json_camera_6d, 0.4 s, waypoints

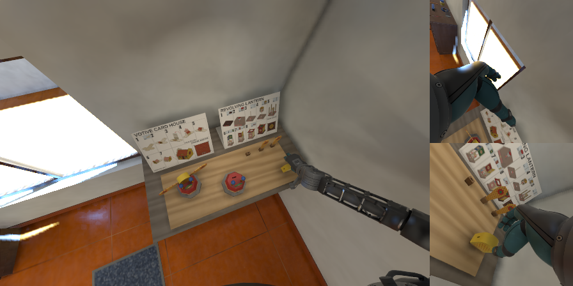R 429 123 804, 40 29 87, -33 -84 43, 50, tips 15 14 124, 24 79 125, 6 79 125, -10 40 66. L -378 -48 190, 22 -48 85, 95 -9 -30, 96, tips 15 12 123, 21 -106 124, 4 -106 125, -13 -107 122. Base. Head -9 63. Camera 927, 0 -45 -89
{"right": {"position": [0.429, 0.123, 0.804], "rotation": [-0.856, 0.457, 0.241, -0.327, -0.841, 0.430], "gripper": 0.050, "thumb": [0.015, 0.014, 0.124], "index": [0.024, 0.079, 0.125], "middle": [0.006, 0.079, 0.125], "ring": [-0.010, 0.040, 0.066]}, "left": {"position": [-0.378, -0.048, 0.190], "rotation": [-0.217, -0.875, -0.434, 0.950, -0.087, -0.300], "gripper": 0.096, "thumb": [0.015, 0.012, 0.123], "index": [0.021, -0.106, 0.124], "middle": [0.004, -0.106, 0.125], "ring": [-0.013, -0.107, 0.122]}, "base": [0.000, 0.000, 0.000], "head": [-0.149, 1.101]}

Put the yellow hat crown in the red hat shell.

{"right": {"position": [0.457, 0.139, 0.857], "rotation": [-0.853, 0.461, 0.243, -0.335, -0.843, 0.422], "gripper": 0.050, "thumb": [0.015, 0.014, 0.124], "index": [0.024, 0.078, 0.125], "middle": [0.006, 0.079, 0.125], "ring": [-0.010, 0.040, 0.066]}, "left": {"position": [-0.378, -0.048, 0.190], "rotation": [-0.217, -0.875, -0.434, 0.950, -0.087, -0.300], "gripper": 0.096, "thumb": [0.015, 0.012, 0.123], "index": [0.021, -0.106, 0.124], "middle": [0.004, -0.106, 0.125], "ring": [-0.013, -0.107, 0.122]}, "base": [0.000, 0.000, 0.000], "head": [-0.147, 1.100]}
